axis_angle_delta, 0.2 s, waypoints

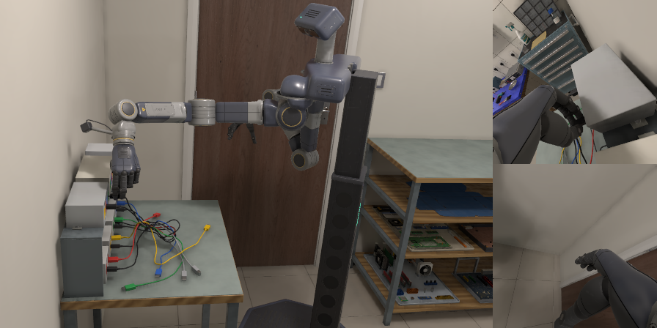R 389 -279 134, 0 0 -100, 100 0 0, 96, tips 15 -12 123, 21 106 124, 4 106 125, -13 107 122, -28 104 102. L 471 625 219, 4 2 -100, 58 -81 1, 4, tips 13 -36 124, 23 -56 125, 5 -55 125, -10 -41 57, -22 -41 52. Base. Camera -224 1760 834, 26 -90 -36, -95 -30 8

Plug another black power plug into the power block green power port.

right position: 0.1 0.0 0.0; rotation: 0.05 1.00 0.02 0.1
left position: 0.9 0.2 0.0; rotation: 0.44 -0.56 -0.70 0.3; gripper: 0.0; thumb: 0.6 -3.1 -1.5; index: -0.3 1.6 -0.7; middle: 0.0 1.4 -0.7; ring: -0.1 -0.1 -0.1; little: 0.0 0.0 0.0
base: 0.0 0.0 0.0
